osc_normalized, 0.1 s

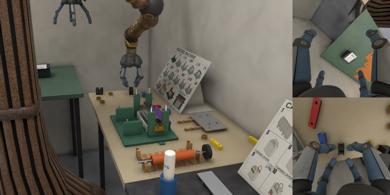R 489 266 69, 0 0 -100, -54 84 0, 56, tips 0 -38 179, 38 0 179, 0 37 179, -38 0 179. L 204 661 382, 0 0 -100, 0 -100 0, 195, tips 0 110 179, 110 0 179, 0 -110 179, -110 0 179. Base. Camera 51 -1338 605, 30 89 -35, 95 -31 2

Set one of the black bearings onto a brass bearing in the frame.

[0.004, -0.002, -0.062, 0.000, 0.000, 0.000, 0.42, 0.000, 0.000, 0.000, 0.000, 0.000, 0.000, 0.000, 0.000, 0.000, 0.000, 0.000, 0.000, 0.000, 0.000, 0.000, 0.000, 0.000, 0.000, -1.00, 0.000, 0.000, 0.000, 0.000, 0.000, 0.000, 0.000, 0.000, 0.000, 0.000, 0.000, 0.000, 0.000, 0.000, 0.000]
